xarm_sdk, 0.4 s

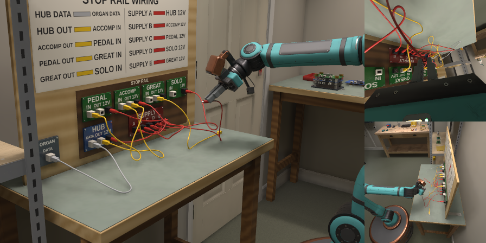R 569 -139 1048, 70 30 -65, -39 92 1, 10. Base. Camera 577 1347 1374, 6 -96 -27, -100 -6 1
arm.set_servo_cartesian([568.5, -138.8, 1048.0, 179.1, 49.7, -157.7])
arm.set_gripper_position(78)
base.move(0.0, 0.0, 0.0)

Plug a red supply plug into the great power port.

arm.set_servo_cartesian([608.3, -152.1, 1060.7, 179.9, 50.1, -178.0])
arm.set_gripper_position(0)
base.move(-0.1, 0.0, 0.0)
